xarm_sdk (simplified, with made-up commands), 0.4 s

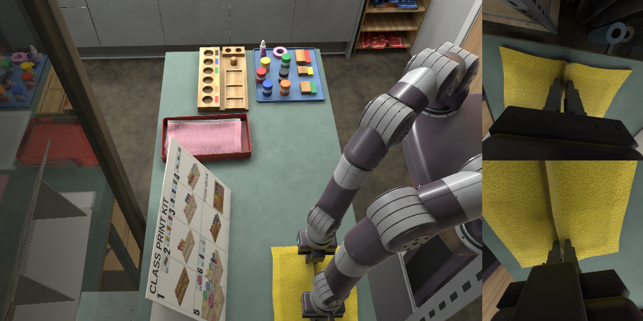R 385 119 16, 0 0 -100, 100 -4 0, 11. L 392 278 16, -1 0 -100, 100 -3 -1, 13. Base. Camera 593 577 1120, -2 -58 -81, -100 3 0
right.set_servo_cartesian([385.3, 119.5, 15.8, 179.9, -0.2, 87.9])
right.set_gripper_position(98)
left.set_servo_cartesian([392.2, 277.8, 15.8, -179.6, 0.2, 88.4])
left.set_gripper_position(114)
base.move(0.0, 0.0, 0.0)

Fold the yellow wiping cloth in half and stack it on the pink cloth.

right.set_servo_cartesian([384.9, 119.2, 13.0, 179.9, -0.3, 87.9])
right.set_gripper_position(28)
left.set_servo_cartesian([391.2, 277.6, 13.7, -179.8, 0.2, 87.9])
left.set_gripper_position(29)
base.move(0.0, -0.1, 0.0)
